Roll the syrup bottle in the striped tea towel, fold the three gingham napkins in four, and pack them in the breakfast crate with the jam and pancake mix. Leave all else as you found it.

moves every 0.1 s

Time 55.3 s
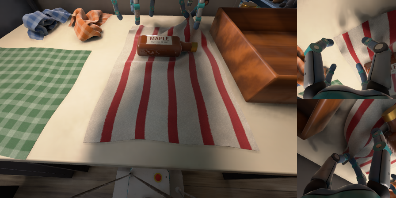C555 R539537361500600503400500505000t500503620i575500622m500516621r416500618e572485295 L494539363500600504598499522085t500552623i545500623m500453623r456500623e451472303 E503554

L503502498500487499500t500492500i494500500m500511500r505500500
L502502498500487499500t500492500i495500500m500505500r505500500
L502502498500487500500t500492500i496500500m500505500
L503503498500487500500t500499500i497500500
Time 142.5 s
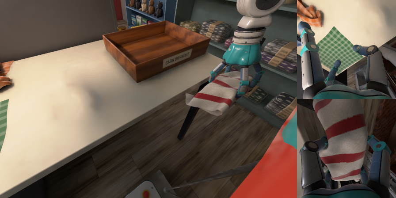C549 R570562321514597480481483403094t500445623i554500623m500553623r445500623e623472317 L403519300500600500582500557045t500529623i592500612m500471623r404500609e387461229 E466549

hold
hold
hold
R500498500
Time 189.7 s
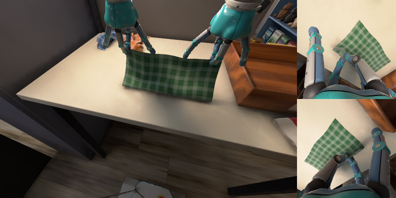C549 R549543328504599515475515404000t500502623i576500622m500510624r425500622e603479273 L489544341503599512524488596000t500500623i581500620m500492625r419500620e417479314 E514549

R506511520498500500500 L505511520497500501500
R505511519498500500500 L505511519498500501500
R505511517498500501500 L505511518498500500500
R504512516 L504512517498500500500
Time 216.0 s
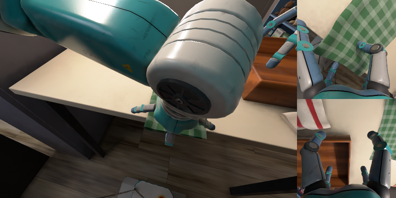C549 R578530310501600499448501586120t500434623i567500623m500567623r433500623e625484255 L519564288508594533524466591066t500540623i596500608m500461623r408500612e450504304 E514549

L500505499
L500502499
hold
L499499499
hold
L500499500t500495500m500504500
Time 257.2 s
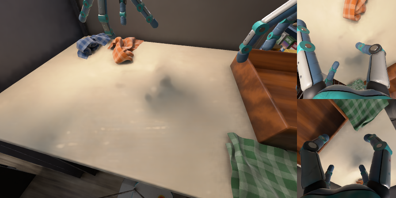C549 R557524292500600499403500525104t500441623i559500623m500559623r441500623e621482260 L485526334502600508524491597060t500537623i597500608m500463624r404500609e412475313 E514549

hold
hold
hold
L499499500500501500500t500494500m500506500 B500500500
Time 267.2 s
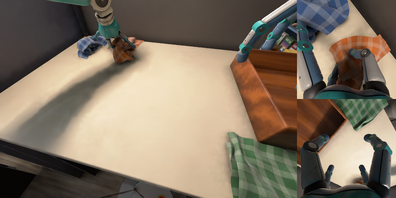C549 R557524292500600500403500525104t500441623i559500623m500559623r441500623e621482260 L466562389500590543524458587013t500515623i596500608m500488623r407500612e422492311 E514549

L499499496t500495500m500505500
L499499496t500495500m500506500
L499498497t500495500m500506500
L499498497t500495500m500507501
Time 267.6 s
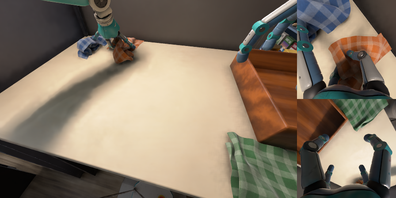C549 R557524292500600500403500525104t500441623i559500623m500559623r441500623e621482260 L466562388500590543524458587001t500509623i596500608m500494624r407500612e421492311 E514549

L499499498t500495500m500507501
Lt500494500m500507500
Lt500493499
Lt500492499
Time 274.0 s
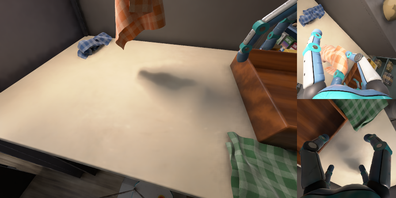C549 R557524292500600500403500524104t500441623i559500623m500559623r441500623e621482260 L496466338515577562518436575000t500505625i575500622m500497627r417500619e418444313 E514549

hold
hold
hold
E501489
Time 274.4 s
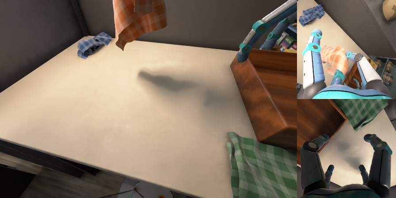C549 R557524292500600500403500525104t500441623i559500623m500559623r441500623e621482260 L496466338515577562518436574000t500505625i575500622m500497627r417500619e418444313 E514549

E503464
E506432
E509407
E510398
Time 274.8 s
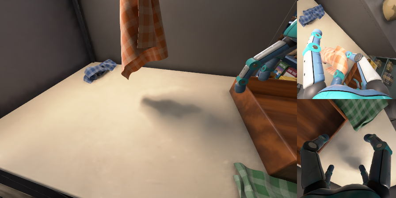C536 R559528289500600500404500526104t500441623i559500623m500559623r441500623e622486256 L498470335516577562519436574000t500505625i575500622m500497627r417500619e419449312 E515536

E509410
E506439
hold
hold
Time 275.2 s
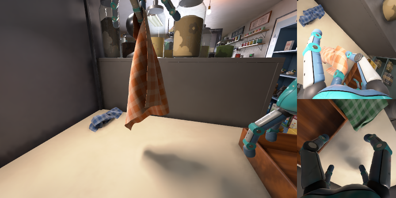C518 R560536286500600500404500529104t500441623i559500623m500559623r441500623e623494250 L501478334518577562522436574000t500505625i575500622m500497627r417500619e422456313 E517518

hold
hold
hold
hold
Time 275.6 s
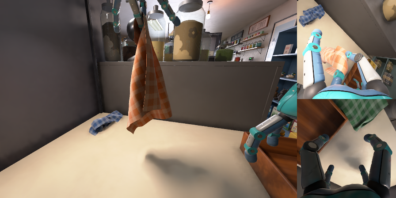C517 R560536285500600500404500529104t500441623i559500623m500559623r441500623e623494250 L501478334518577562522436573000t500505625i575500622m500497627r417500619e422456313 E517517

hold
hold
hold
hold
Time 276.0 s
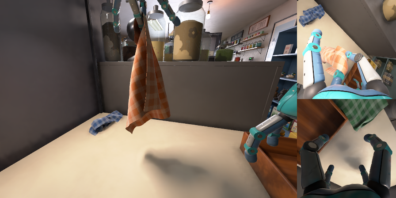C517 R560536285500600500404500529104t500441623i559500623m500559623r441500623e623494250 L501478334518577562522436573000t500505625i575500622m500497627r417500619e422456313 E517517

hold
hold
hold
hold
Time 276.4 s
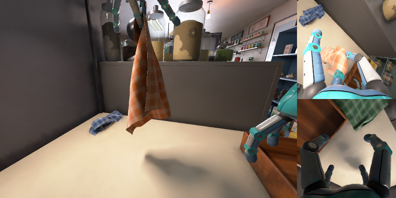C517 R560536285500600500404500529104t500441623i559500623m500559623r441500623e623494250 L501478334518577562522436573000t500505625i575500622m500497627r417500619e422456313 E517517

hold
hold
hold
hold
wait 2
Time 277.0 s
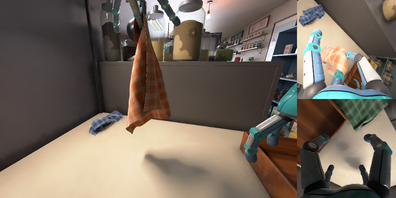C517 R560536285500600500404500529104t500441623i559500623m500559623r441500623e623494250 L501478334518577562522436573000t500505625i575500622m500497627r417500619e422456313 E517517

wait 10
Ri501500500r499500500
Rt500497501i508500499m500503501r494500500
Rt500493501i517500497m500508501r481500497
Rt500490501i527500492m500511501r470500491
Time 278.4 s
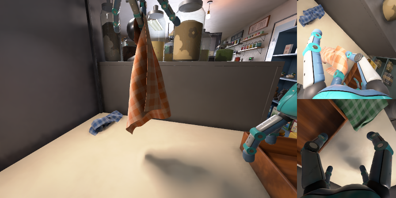C517 R560536285500600500404500529114t500437624i569500622m500564624r430500622e623494250 L501478334518577562522436573000t500505625i575500622m500497627r417500619e422456313 E517517

Rt500490500i526500490m500510500r473500489
Rt500493499i519500490r482500490
Rt500496499r490500493
Ri507500495m500501500r493500495
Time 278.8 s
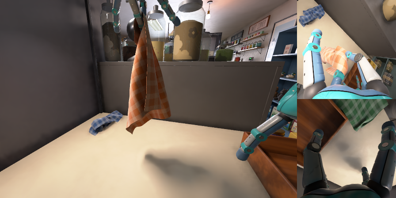C517 R560536285500600500404500529126t500428623i591500612m500572623r406500611e623494250 L501478334518577562522436573000t500505625i575500622m500497627r417500619e422456313 E517517

hold
Rt500506500i504500497m500494500
R499498499501499500500t500512500m500488500
R498498500503499500500t500512500 L500499499500499500500
R498498500504499500500t500510499m500490499 L500499499500497499500e500495499
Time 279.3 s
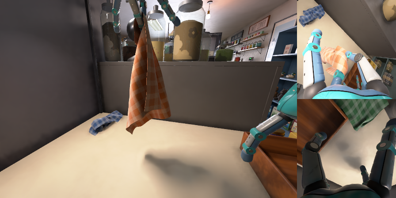C517 R560536286500600501404499528111t500438623i596500609m500562624r405500609e623494250 L501478334518577562521436574000t500505625i575500622m500497627r417500619e422456313 E517517

R498498501504498501500t500507500m500490500 L499499499500496499500e500492498
R497498501505497501500t500505500m500489500 L499499498500496499500e500492498
R495498501507497501500t500505500m500488500 L499500498500496499500e501495499
R495497501508497501500t500505500m500489500 L499499499500495499500e502497500
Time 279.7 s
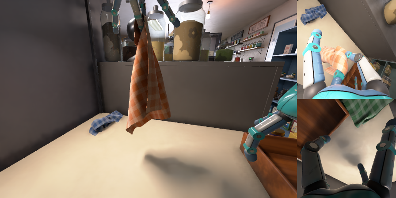C517 R559536287498600509403496525092t500445623i596500609m500551623r405500609e624494249 L501479334515576563516436575000t500505625i575500622m500497627r417500619e422454313 E517517

R495497502509496501500t500507500m500489500 L499500499500494499500
R495497502510496501500t500508500m500489500 L500500499500493498500e504496499
R494497502510495501500t500508500m500495500 L500500499500493498500
R493497503511495501500t500508500m500495500 L499500498500493498500e503492498
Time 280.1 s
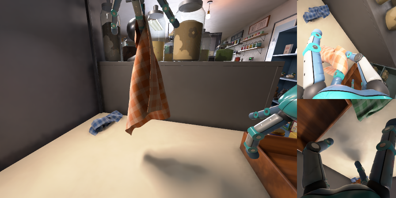C517 R556534288496597523402492518072t500454623i596500609m500539623r405500609e625495248 L501479334511576564507435576000t500505625i575500622m500497627r417500619e424452312 E517517

R493497503512495501500t500508500 L499500498500492498500
R494497502512495502500t500502500m500495499 L499500499499492498500e504491498
R494497502511495502500t500501500m500499500 L499500499499492499500
R493497503511495501500t500502499m500497499 L499500499500492499500e505490497
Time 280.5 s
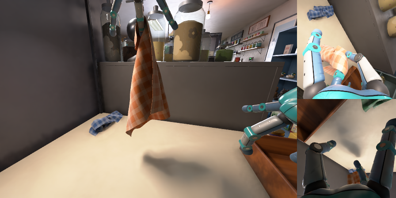C517 R554534290491592539401487509063t500459623i596500609m500536623r405500609e626497246 L500480334505577564496436577000t500505625i575500622m500497627r417500619e426449312 E517517

R493497503511495501500t500509499i499500501m500490498r501500500 L499501499500492498500
R493497503512495501500t500503500i501500499m500501500r499500499 L499499499500492498500e503493498
R494497503512495502500r498500498 L499500499500492498500e504491497
R494497503511495502500i501500499r498500498 L499500499500492498500
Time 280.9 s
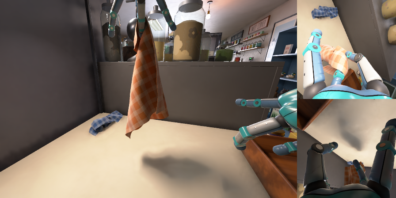C517 R551533292486584553401484499056t500464623i595500609m500534623r406500611e627499244 L500481334500576565486436576000t500505625i575500622m500497627r417500619e428445311 E517517

R494497503511495501500t500499500i501500499r497500497 L499500499499492498500e505494498
R493497503512495501500r497500497 L499500499499492498500e505491497
R493497502512494502500r498500498 L499500499500492498500
R494497503512494502500 L500500498500492498500e505493497
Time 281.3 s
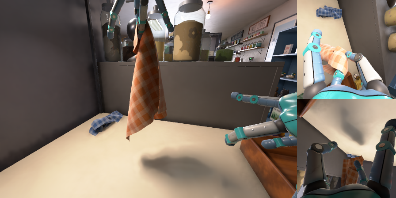C517 R548532294480573565402483488060t500463623i595500610m500537623r406500611e628502240 L499481334494577564475437574000t500505625i575500622m500497627r417500619e430442310 E517517

R494498503511495501500 L499500498500492498500
R493498503511495501500 L499500499500492498500e505492497
R493497503512495501500r498500498 L499501499500492499500
R494497503512495501500 L499500499500492499500e505492497
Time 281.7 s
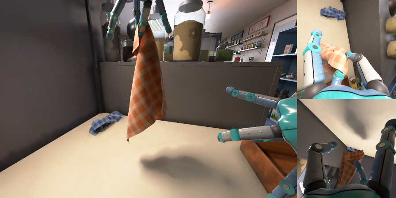C517 R545531296473561574404485478060t500463623i595500610m500537623r407500612e629506237 L499482333488577563465438570000t500505625i575500622m500497627r417500619e432440309 E517517

R494498503511495502500 L499500499499492498500
R494498504511495502500r498500498 L499500499499492498500e504493496
R493497504512495501500r496500496 L499501499500492498500
R493497503512495501500 L500500499500492498500e505492496
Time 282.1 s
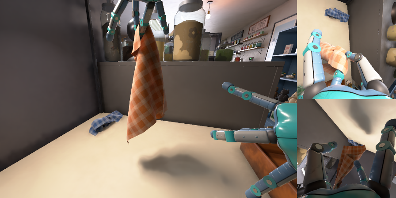C517 R542530298466547581406487468060t500463623i595500610m500537623r409500613e629511233 L498483333483578560455439566000t500505625i575500622m500497627r417500619e434437307 E517517

R493497503512495502500 L499500499500492498500
R494498503511495502500 L499499499500492498500e505493496
R494498503511495501500 L499500499500492498500
R494497503511495501500 L499500499500493498500e505493496
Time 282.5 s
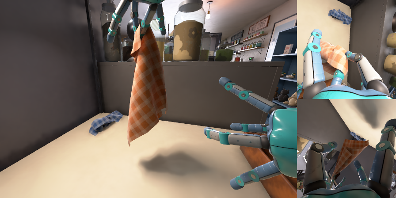C517 R539529300459532585409491460060t500463623i595500610m500537623r408500612e629516228 L498483333478579558446441560000t500505625i575500622m500497627r417500619e436434306 E517517

R494497503511495502500 L499501499499493499500
R494498503510495502500 L499499499499493499500
R495498503509496501500 L499500499500494499500
R496498503508497501500 L499500500500495499500
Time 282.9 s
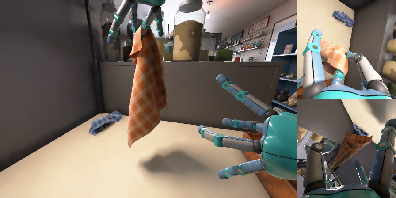C517 R537528301452519586412496452060t500463623i595500610m500537623r408500612e628520224 L497484333474579555439442554000t500505625i575500622m500497627r417500619e438433305 E517517

R496498502507497501500 L499499499500495499500
R496498501506497501500 L500499499500496499500
R497498501504498500500 L500499499500497499500
R498498501503499500500 L499499499500498499500
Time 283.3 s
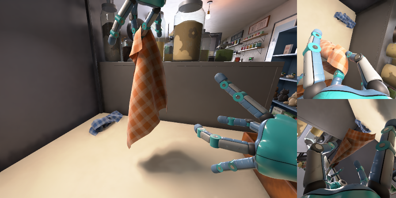C517 R535528302449511585414499449060t500463623i595500610m500537623r408500612e626524222 L497484333472580553435443551000t500505625i575500622m500497627r417500619e439433305 E517517

R499498500503499500500 L499499499
R499499499 L500499499500499500500
hold
hold
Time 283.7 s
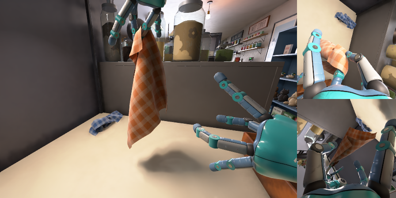C517 R535528302448509585415501448060t500463623i595500610m500537623r408500612e626525221 L497485333471580553434443550000t500505625i575500622m500497627r417500619e440433305 E517517

hold
hold
hold
R497498500500501501500t500505500m500494500
R494497501500502501500t500512500m500488500
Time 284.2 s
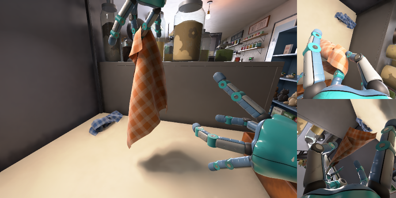C517 R534528303449508586414500449056t500465623i595500610m500535623r408500612e625525222 L497485333471580553434443550000t500505625i575500622m500497627r417500619e440433305 E517517

R490497503501503500500
R487497504501504500500t500512500m500488500
R485497505501505500500t500502499i501500499m500496499
R485496505501505500500t500507498i499500500m500490497r497500498
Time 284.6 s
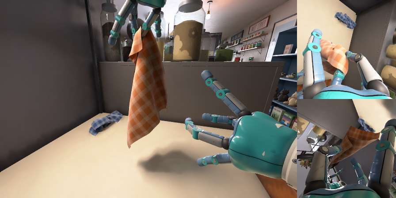C517 R529527305454507589411500454033t500476623i595500610m500523623r408500612e619530225 L497485333471580553434443550000t500505625i575500622m500497627r417500619e440433305 E517517

R485496506501505500500t500502500i501500499m500498500r496500496
R485497507501506501500t500505499i501500499m500493498r497500497
R485498508501506501500t500500501i503500497m500500501r497500497
R485497508501506500500t500501499m500497499r499500499
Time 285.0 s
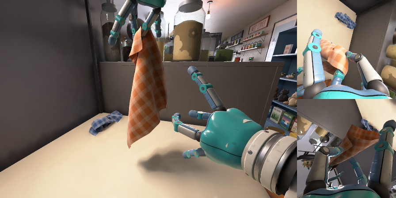C517 R523526308462506592408500462025t500480622i593500611m500518622r405500609e610535230 L497485333471580553434443550000t500505625i575500622m500497627r417500619e440433305 E517517

R486497508501505500500t500506498i501500499m500491497r503500503
R487497508501505500500t500501500i503500497m500499500r499500500e480506511
R488498509501505501500t500505499i502500498m500493498r502500502e480505510
R489498509501505501500t500497502i502500498m500506503r498500498
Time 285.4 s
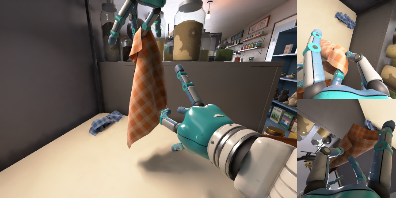C517 R517525313469504595405500469016t500484621i592500612m500513620r406500611e601538234 L497485333471580553434443550000t500505625i575500622m500497627r417500619e440433305 E517517

R492498507501504500500
R495498505i502500498
R497499502500501500500
hold
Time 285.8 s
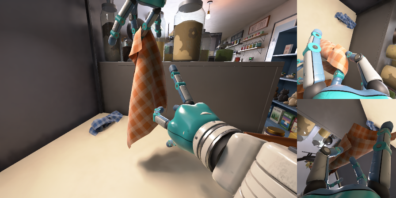C517 R515525315472504596404500472025t500481623i590500614m500519623r406500610e596539236 L497485333471580553434443550000t500505625i575500622m500497627r417500619e440433305 E517517

hold
Ri504500497
hold
Re506490510
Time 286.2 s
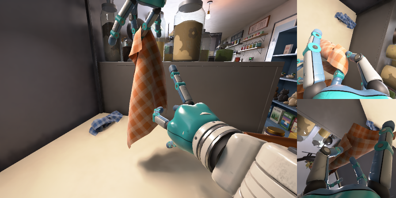C517 R515525314472504596404500472026t500481623i592500612m500519623r406500610e596539236 L497485333471580553434443550000t500505625i575500622m500497627r417500619e440433305 E517517

Ri503500497e511481519
Ri503500497e512476523
Ri503500497e510475522
R500498500i502500498e508474522 L499498499
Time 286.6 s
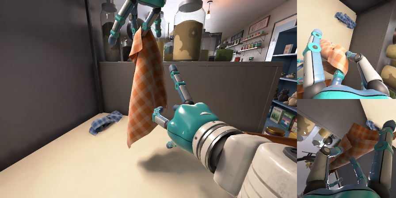C517 R515525314472503596404500472026t500481623i593500612m500519623r406500610e600530245 L497484333471580553434443550000t500505625i575500622m500497627r417500619e440433305 E517517

Re505482514
hold
R500499499i502500498
Ri504500496
hold
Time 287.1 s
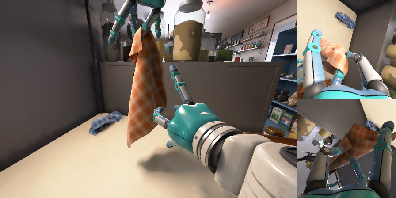C517 R515525315472504596404500472026t500481623i592500613m500519623r405500610e602526249 L497485333471580553434443550000t500505625i575500622m500497627r417500619e439433305 E517517

hold
R501499502500501500500
R502499506
R503498509499502500500
R503498511499502499500
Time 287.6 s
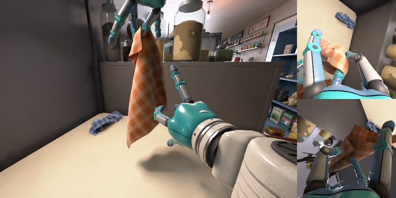C517 R516525317473504596404500473026t500481623i592500612m500519623r405500610e601525249 L497485333471580553434443550000t500505625i575500622m500497627r417500619e439433305 E517517

R503499512499502499500
R503499512499502500500
R503498510499502500500
R502499508
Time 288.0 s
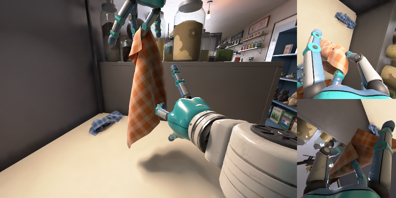C517 R518525322476506597403500476026t500481623i592500612m500519623r405500610e600524251 L497485333471580553434443550000t500505625i575500622m500497627r417500619e440433305 E517517

R501499504499501500500
hold
hold
hold
Rt500504500m500495500
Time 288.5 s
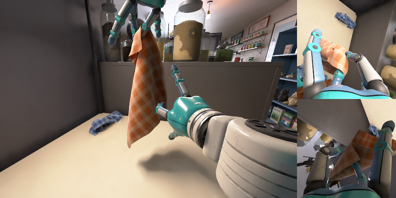C517 R518525324477507597403500477026t500481623i592500612m500519623r405500610e600524251 L497485333471580553434443550000t500505625i575500622m500497627r417500619e440433305 E517517

hold
Rt500505500m500495500
Rt500505500m500494500
Rt500504500m500495500
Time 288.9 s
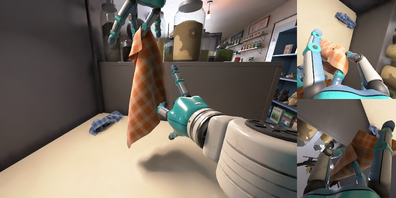C517 R518525324477507597403500477014t500487623i592500612m500514624r405500610e600524251 L497485333471580553434443550000t500505625i575500622m500497627r417500619e440433305 E517517

Rt500505500m500494500
Rt500505500m500494499
Rt500505500m500494499
Rt500505500m500494500
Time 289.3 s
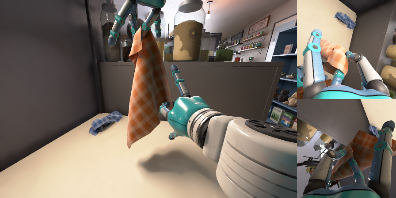C517 R518525324477507597403500477002t500492623i592500612m500507623r405500610e600524251 L497485333471580553434443550000t500505625i575500622m500497627r417500619e439433305 E517517

Rt500505500m500495500r499500499
Rt500505500m500494502
R499499500t500506499m500492501
Rt500507499
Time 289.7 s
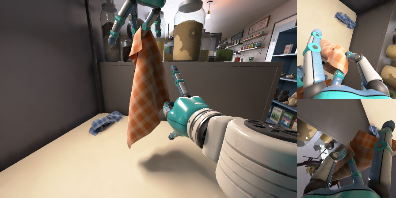C517 R518526324477507597403500477000t500494625i592500612m500507628r406500610e600524251 L497485333471580553434443550000t500505625i575500622m500497627r417500619e439433305 E517517

Rt500506496m500489495
Rt500512493i502500498m500479490r501500500
R499498500t500517489i499500501m500471483r503500503
Rt500518489i497500503m500470483r505500504
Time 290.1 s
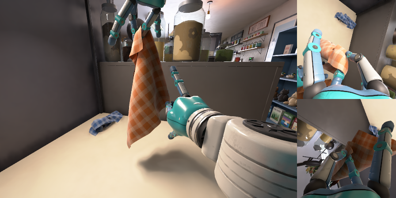C517 R518525324477507597403500477000t500493625i591500613m500503626r409500613e600524251 L497485333471580553434443550000t500505625i575500622m500497627r417500619e439433305 E517517

Ri496500503r505500504
Rt500520488i496500503r505500504
Ri496500503r504500503
Rr503500502
